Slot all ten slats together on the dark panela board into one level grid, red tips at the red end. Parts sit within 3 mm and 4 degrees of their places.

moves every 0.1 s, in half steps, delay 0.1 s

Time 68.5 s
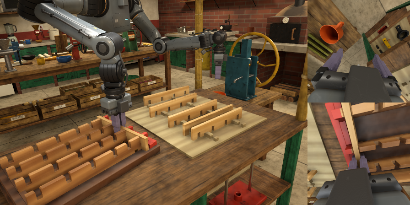C522 R467601433500600500431500428011e408494454 L589598584500600500472500404094e511555628

hold
hold
hold
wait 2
R500474500
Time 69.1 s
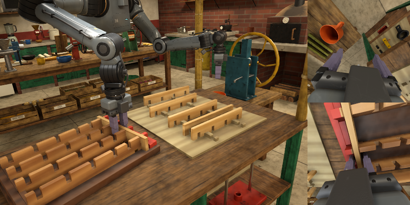C522 R467602433500600500431500428028e408494454 L589598584500600500472500404094e511555628

R504450506500498500500
R528448535500484500500
R555460568500466500500
R572476589500450500500
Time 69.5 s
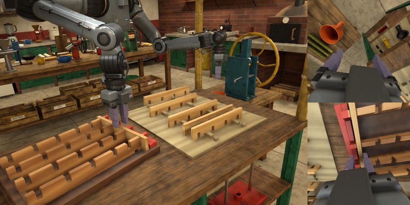C522 R471592438500600500437500422028e408493454 L589598584500600500472500404094e511555628

R576490597500440500500
R578498597500436500500e574504489 Le500500498
R579500599502434500500e586498490
R580498596500436500500e594504498
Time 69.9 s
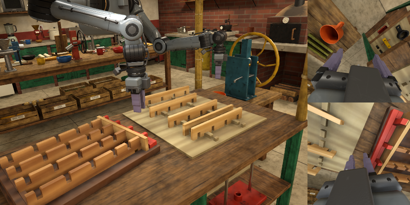C522 R488590459500600500479500402028e424494452 L589598584500600500472500404094e511555628

R576500597500436500500e596506502
R577502599502436500500e603502509
R578502597502436500500
R576508595500440500500
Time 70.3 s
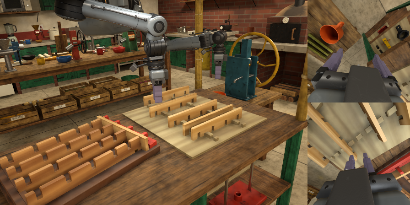C522 R506590481500600500528500404028e447495454 L589598584500600500472500404094e511555628

R570516587500446500500
R549524562500466500500
R528528537500486500500
R511518514
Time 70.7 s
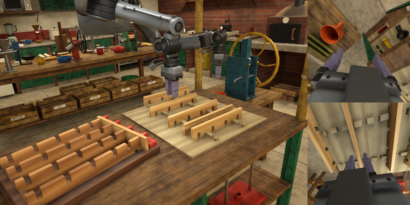C522 R519594498500600500558500419028e464498460 L589598584500600500472500404094e511555628

R502506502502498498500
hold
R498500500500500500500
hold
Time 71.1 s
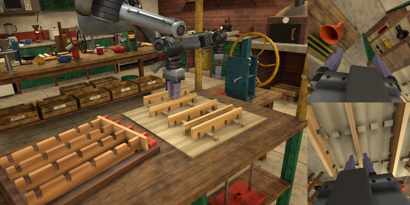C522 R519596499500600500559500420028e464499460 L589598584500600500472500404094e511555628

R500504500
R500522498
R500542500498502500500
R500542502e512512507
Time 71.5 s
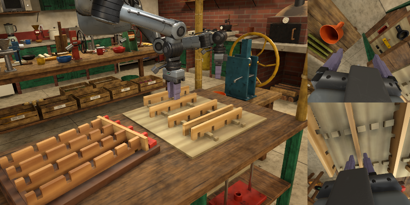C522 R519599498500600500559500419028e465501461 L589598584500600500472500404094e511555628

R500530502
R500514498
hold
R500500500
